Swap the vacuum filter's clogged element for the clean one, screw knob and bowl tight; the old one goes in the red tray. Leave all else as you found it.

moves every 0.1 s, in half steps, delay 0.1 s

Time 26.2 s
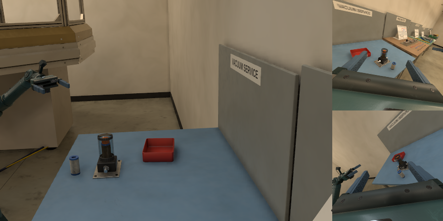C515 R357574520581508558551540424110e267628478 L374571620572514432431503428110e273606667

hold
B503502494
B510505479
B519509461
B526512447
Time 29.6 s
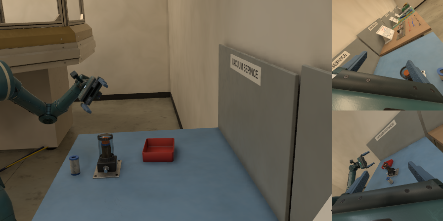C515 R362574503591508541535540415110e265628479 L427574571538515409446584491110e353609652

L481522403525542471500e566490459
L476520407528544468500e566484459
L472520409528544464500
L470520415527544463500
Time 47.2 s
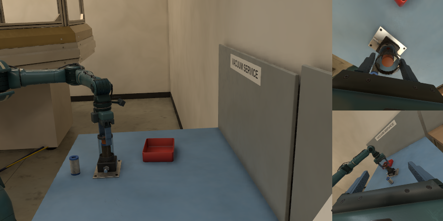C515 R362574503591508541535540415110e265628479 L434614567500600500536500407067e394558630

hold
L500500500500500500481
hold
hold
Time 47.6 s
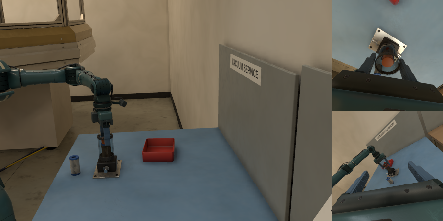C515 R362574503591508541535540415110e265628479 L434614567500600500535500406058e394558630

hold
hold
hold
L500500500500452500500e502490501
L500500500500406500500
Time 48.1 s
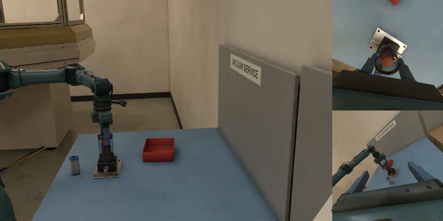C515 R362574503591508541535540415110e265628479 L434614567500600500555500416057e394557630

L500500500500386500500
L500500500500384500500
L500500500500382500500
L500500500500384500500e501500498
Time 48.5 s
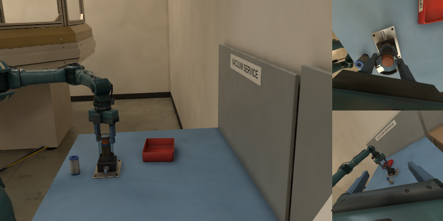C515 R362574503591508541535540415110e266628479 L434614567500600500597500474057e394557630

L500500500500384500500
L500500500500384500500
L500500500500384500500e502498497
L501500498502384501500
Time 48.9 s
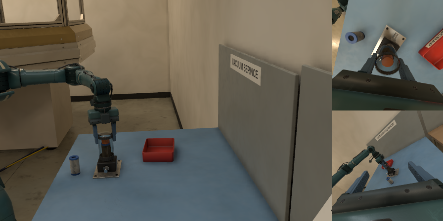C515 R362574503591508541535540415110e265628479 L434614567500600500584500554057e394557630

L503500500502384501500
L502500501502384501500e501498498
L502500501502384501500
L502500501502382501500
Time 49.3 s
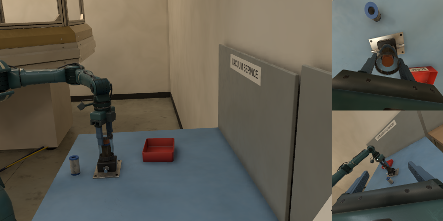C515 R362574503591508541535540415110e265628479 L434614567500600500516500599057e394557630

L502500501502384501500
L502500501502384501500e501496498
L502500501500384500500
L502500501500382500500
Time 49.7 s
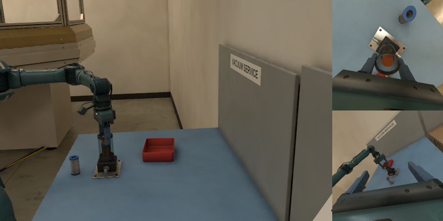C515 R362574503591508541535540415110e265628479 L434614566501600500430500571057e394557630

L502500501499382502500
L502500501499384502500e501498498
L502500501499384502500
L500500503500392500510
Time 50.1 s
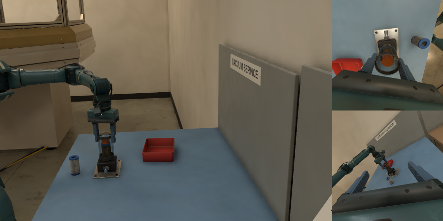C515 R362574503591508541535540415110e265628479 L434614566501600500400501496057e394557630

L500500503499430502500
L500500500499480502500
L500500500500540500500e502492501
L500500500500588500500
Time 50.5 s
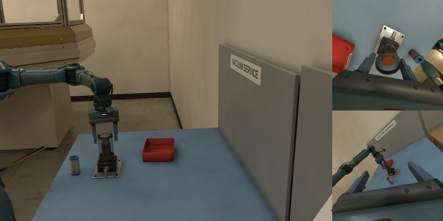C515 R362574503591508541535540415110e265628479 L434614567500600500400500495067e394557630

L500498500500610500500
L500500500500614500500
L500500500500614500500
L500500500500614500500e501498498
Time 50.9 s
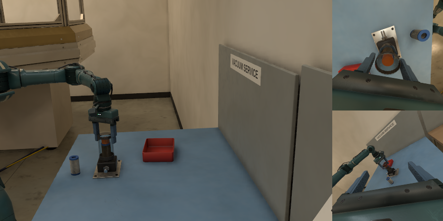C515 R362574503591508541535540415110e266628479 L434614567500600500422500562067e394558630

L500500500500614500500
L500500500500614500500
L500502500500614500500e501500498
L500500500500614500500
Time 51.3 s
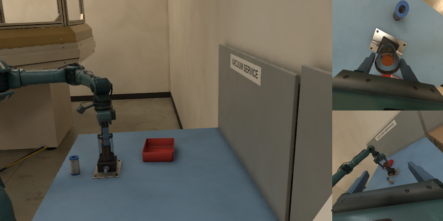C515 R362574503591508541535540415110e265628479 L434614567500600500503500600067e394557630

L500500500500614500500
L500502500500614500500e502494501
L500500500500614500500
L500498500500614500500
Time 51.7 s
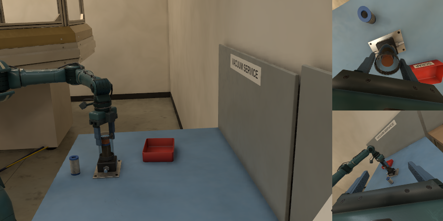C515 R362574503591508541535540415110e266628479 L434614567500600500575500566067e394557630

L500500500500614500500
L500500500500614500500
L500500500500614500500e501496498
L500500500500614500500
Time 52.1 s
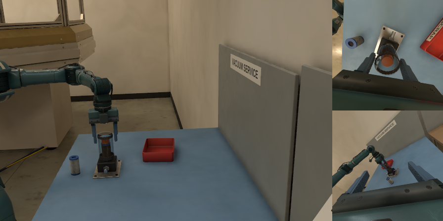C515 R362574503591508541535540415110e265628479 L434614567500600500600500500067e394557630

L500500500500614500500
L500500500500614500500
L500500500500614500500
L500500500500606500500e501498498
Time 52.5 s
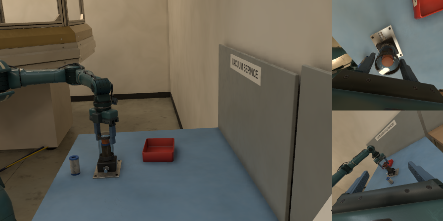C515 R362574503591508541535540415110e265628479 L434614567500600500561500420067e394558630

L500500500500568500500
L500500500500528500500
hold
L500500500500500500481
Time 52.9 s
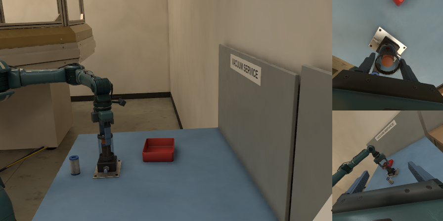C515 R362574503591508541535540415110e265628479 L434614567500600500542500409067e394557630

hold
hold
hold
hold
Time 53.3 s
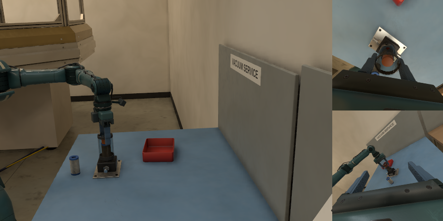C515 R362574503591508541535540415110e265628479 L434614567500600500542500409057e394557630

hold
L500500500500454500500
L500500500500408500500
L500500500500388500500e500494503
L500500500500386500500
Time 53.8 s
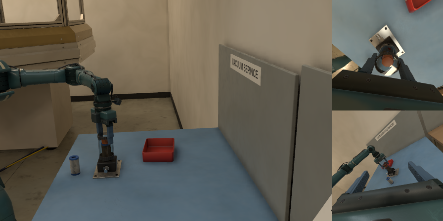C515 R362574503591508541535540415110e265628479 L434614567500600500581500442057e394557630

L500500500500384500500
L500500500500386500500
L500500500502386501500
L500500500502386501500e501496498
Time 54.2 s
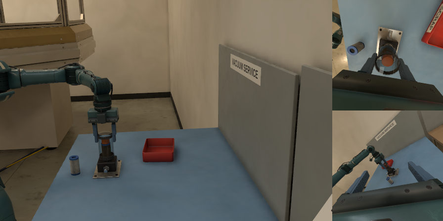C515 R362574503591508541535540415110e266628479 L434614567500600500598500521057e394558630

L502500501502386501500
L502500501502386501500
L502500501502386501500
L502500501502386501500e502496497
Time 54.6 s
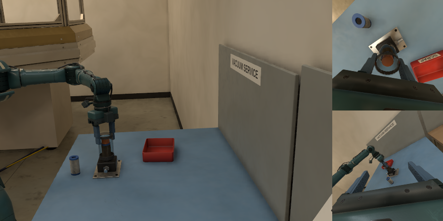C515 R362574503591508541535540415110e265628479 L434614567501600499552500586057e394557631

L502500501502386501500
L502500501502386501500
L502500501500386503500
L502500501500386503500e501496498
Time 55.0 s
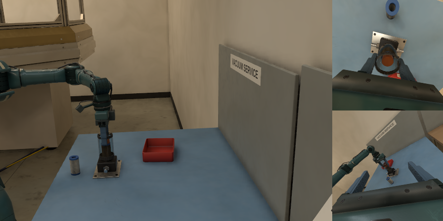C515 R362574503591508541535540415110e265628479 L434614566501600500473500596057e394557630

L502500501500386503500
L502500501500386503500
L502498501500384503500
L502498501499384502500e502494501
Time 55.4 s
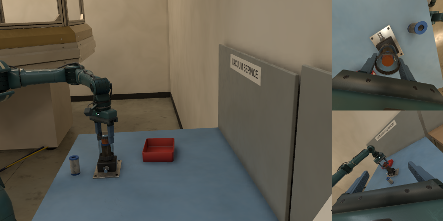C515 R362574503591508541535540415110e265628479 L434614566501600500411501546057e394557630

L502496501499386502500
L500494503499394502500
L499496502500430500500
L500498500
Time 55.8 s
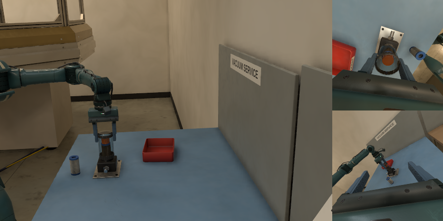C515 R362574503591508541535540415110e265628479 L434613567500600500403500476057e394557631

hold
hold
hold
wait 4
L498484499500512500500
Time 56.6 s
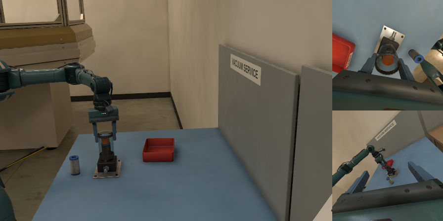C515 R362574503591508541535540415110e265628479 L434613567500600500403500476057e394557630

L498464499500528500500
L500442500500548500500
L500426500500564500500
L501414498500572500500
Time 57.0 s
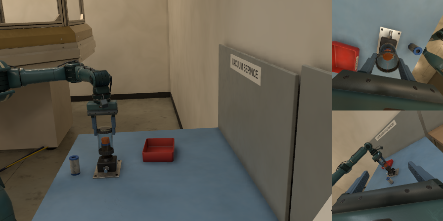C515 R362574503591508541535540415110e265628479 L434600567501600500401501514059e394553630

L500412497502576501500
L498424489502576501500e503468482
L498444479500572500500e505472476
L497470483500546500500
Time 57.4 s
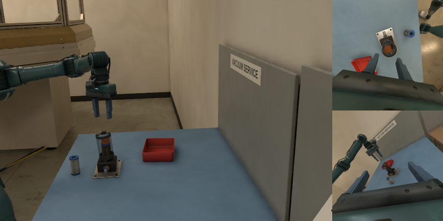C515 R362574503591508541535540415110e265628479 L434586564500600500418500558048e395547627

hold
hold
L500514503500500500532
L500530507
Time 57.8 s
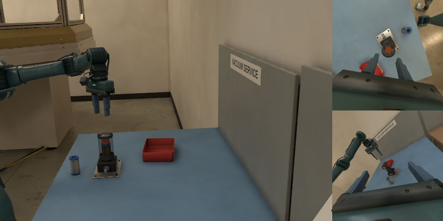C515 R362574503591508541535540415110e265628479 L434586564500600500423500564052e395547626

L502542511
L503546512
L501550508
L501550508
